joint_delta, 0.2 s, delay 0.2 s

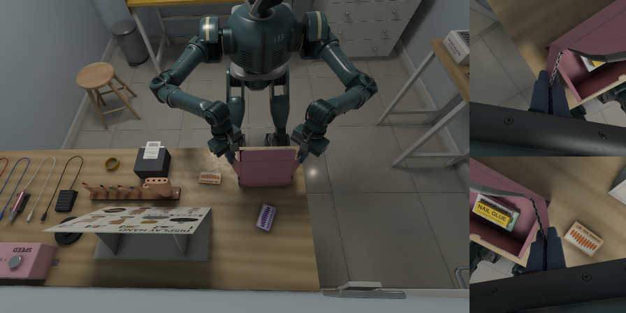R joints 90 31 -74 83 -97 91 9, 564 -127 160, 21 14 -97, 66 -75 3, 2. L joints 83 26 -62 81 -105 100 5, 566 119 159, 19 -13 -97, -69 -72 -4, 2. Torso joints 263. Base. Camera 968 -73 892, -49 -5 -87, -1 100 -5

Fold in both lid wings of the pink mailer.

R499500489567451499725498 L487503495573451498714498 B500500500
